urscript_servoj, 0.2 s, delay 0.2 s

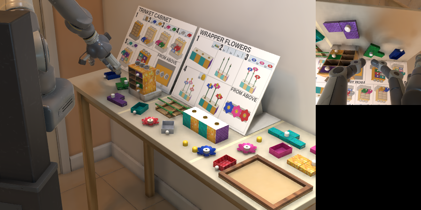R joints -34 47 -35 110 2 8 -45, 682 -33 907, 42 -32 -85, 61 79 0, 14, tips 0 -20 176, 30 125 156, 0 17 178, -30 124 157. Torso joints 812. Base. Camera -1094 -684 1680, 86 23 -45, 25 -97 -2
servoj([-0.5995, 0.8183, -0.6050, 1.9219, 0.0336, 0.1466, -0.7793])
rq_move(232)
set_thumb([0.000, -0.020, 0.176])
set_index([0.030, 0.125, 0.156])
set_middle([0.000, 0.017, 0.178])
set_ring([-0.030, 0.124, 0.157])
set_torso([0.812])
set_base([0.000, 0.000, 0.0000])

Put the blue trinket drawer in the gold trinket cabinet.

servoj([-0.6682, 1.0399, -0.6577, 1.5750, 0.0524, 0.4209, -0.6755])
set_thumb([0.000, -0.019, 0.176])
set_index([0.030, 0.124, 0.156])
set_ring([-0.030, 0.124, 0.158])
set_base([0.000, 0.000, 0.0004])
